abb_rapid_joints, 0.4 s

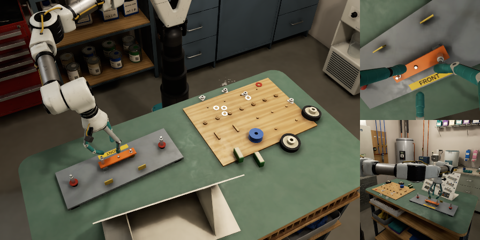R joints 87 71 -92 68 -80 86 -36, 535 -498 101, -1 17 -99, -84 -54 -8, 52, tips 0 -32 200, 29 16 200, -28 16 199. Torso joints 399. Base. Camera 1349 -593 1066, -62 28 -73, 44 90 -2
MoveAbsJ [87.1,71.1,-91.8,68.4,-80.0,85.5,-36.4], vmax, fine, tool0;
g_MoveTo 52.3;
Set_thumb [0.0,-32.4,199.6];
Set_index [28.6,16.4,199.6];
Set_middle [-27.9,16.2,199.2];
Set_torso [398.8];
Set_base [0.0,0.0,0.0];

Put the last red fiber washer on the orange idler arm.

MoveAbsJ [92.2,69.7,-95.7,87.4,-82.0,84.1,-15.7], vmax, fine, tool0;
Set_thumb [0.0,-31.9,199.6];
Set_index [28.2,15.8,199.5];
Set_middle [-28.3,16.7,199.2];
Set_torso [393.2];
Set_base [0.1,0.0,0.0];
